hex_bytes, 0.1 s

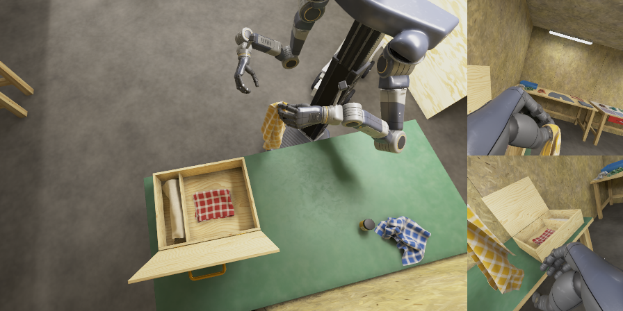R 84 958 748, 57 50 -65, -75 1 -66, 36, tips 15 22 124, 21 73 125, 4 72 125, -13 73 122, -28 74 109. L 172 768 512, -73 42 54, 68 42 60, 0, tips 15 -38 125, 21 -49 125, 5 -49 126, -12 -47 122, -27 -49 109. Base. Camera 2060, 0 92 39, 100 0 0

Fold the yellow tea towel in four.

800800800800800800A02800800800800800800800800800800800800800800800800800800800800800FFF800800800800800800800800800800800800800800800800800800
